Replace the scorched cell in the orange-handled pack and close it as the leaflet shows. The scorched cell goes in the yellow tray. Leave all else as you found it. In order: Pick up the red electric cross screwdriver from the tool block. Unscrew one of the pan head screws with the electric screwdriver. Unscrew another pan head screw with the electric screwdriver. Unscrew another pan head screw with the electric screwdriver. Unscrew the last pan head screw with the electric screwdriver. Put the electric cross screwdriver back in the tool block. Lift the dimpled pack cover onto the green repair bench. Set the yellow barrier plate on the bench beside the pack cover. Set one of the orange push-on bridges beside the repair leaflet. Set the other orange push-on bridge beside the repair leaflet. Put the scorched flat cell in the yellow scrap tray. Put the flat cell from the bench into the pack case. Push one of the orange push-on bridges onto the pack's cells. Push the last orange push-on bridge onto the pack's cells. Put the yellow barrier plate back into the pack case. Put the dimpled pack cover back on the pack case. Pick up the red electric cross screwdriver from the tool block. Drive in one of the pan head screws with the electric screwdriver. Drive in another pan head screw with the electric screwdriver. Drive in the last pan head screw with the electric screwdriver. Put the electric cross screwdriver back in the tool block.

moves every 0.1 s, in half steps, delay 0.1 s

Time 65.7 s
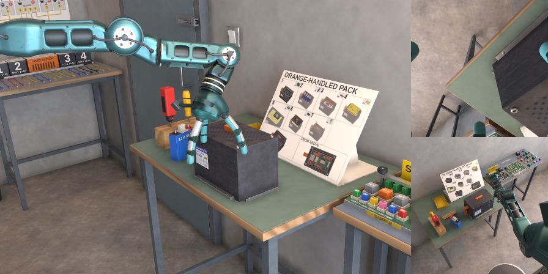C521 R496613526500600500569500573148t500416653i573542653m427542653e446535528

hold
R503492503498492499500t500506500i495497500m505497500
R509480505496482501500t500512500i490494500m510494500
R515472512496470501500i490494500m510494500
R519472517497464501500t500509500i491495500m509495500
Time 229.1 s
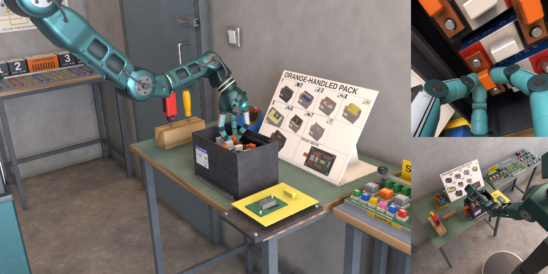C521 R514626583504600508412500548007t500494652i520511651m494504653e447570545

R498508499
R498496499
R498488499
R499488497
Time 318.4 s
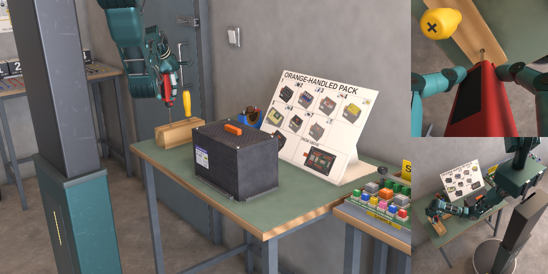C521 R457610659498600501450500413041t500474651i525514651m472516652e446578582

R499558497i462484476m540478473
R500552500i462484476m540478473
R501540498i462484476m540478473
R501518498i462484476m540478473
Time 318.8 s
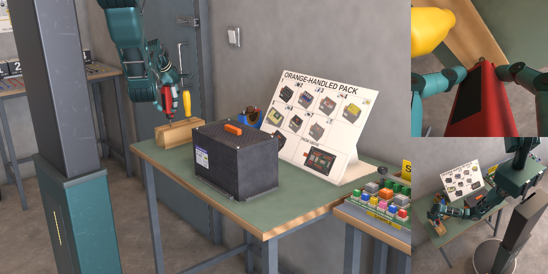C521 R456622658498600501450500413041t500474651i525514651m472516652e446580579

R501506498i462484476m540478473
Ri462484476m540478473
Ri462484476m540478473
Rt500515493i473489486m530483484
Rt500480500i512507500m490506500
Rm487508500
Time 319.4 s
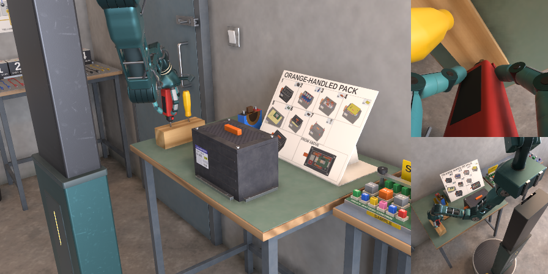C521 R457623658498600502450500413042t500473651i525515651m472516652e446581578

Rt500480500i512507500m486508500
Rt500487500i514508500m485509500
Rt500497501i508504501m495503501
Rt500501501i503502501m500500501
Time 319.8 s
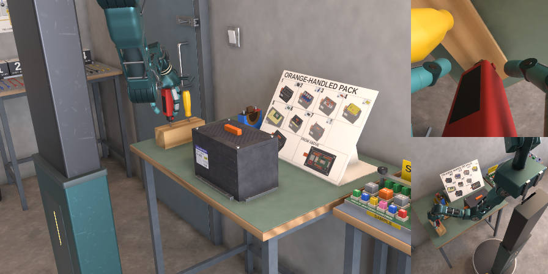C521 R457623658498600502450500413075t500452651i537522651m459524652e446581578

Ri499500502m504498501
hold
Rm502499500
hold
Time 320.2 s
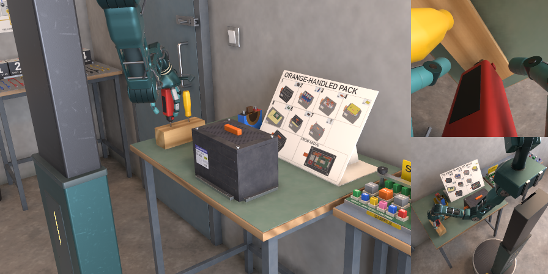C521 R457623658498600501450500413077t500453652i540523653m460523653e446581578

hold
hold
hold
R502502501
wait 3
R500474500i499499500m501499500
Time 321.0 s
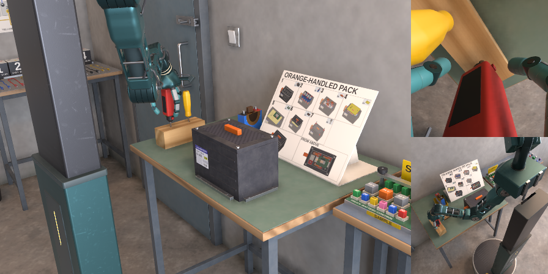C521 R457624658498600501450500413077t500453652i540523653m460523653e446581578

R500446500t500505500i493496499m507496499
R499418502t500501501i499499500m501499500
R500406500t500506500i493496499m507496499
R500398500t500499500i503502500m497501500
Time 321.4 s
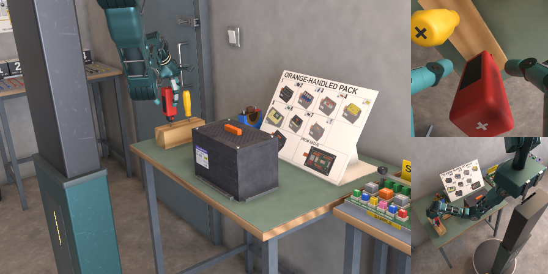C521 R457611658498600502450501413070t500456652i537521652m463521652e446579580

R500400500
R500416500
R500436500
R500464500
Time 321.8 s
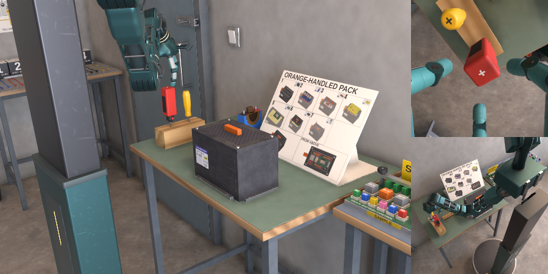C521 R457592658498600502450501413073t500455652i539523652m461522652e447573589

hold
hold
hold
R500500500
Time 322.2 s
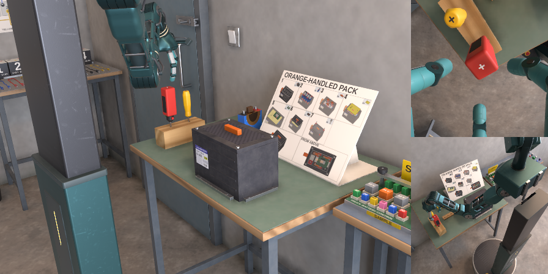C521 R457590658498600502450500413073t500455652i539523652m461523652e447572590

hold
hold
hold
hold
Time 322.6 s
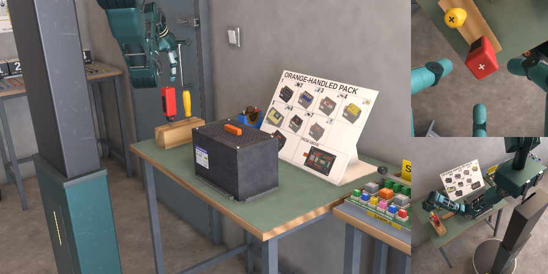C521 R457590658498600501450500413073t500455652i539523652m461523652e447572590

hold
hold
hold
hold
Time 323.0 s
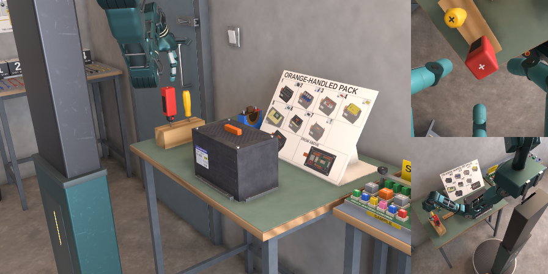C521 R457590658498600502450500413073t500455652i539523652m461523652e447572590

done
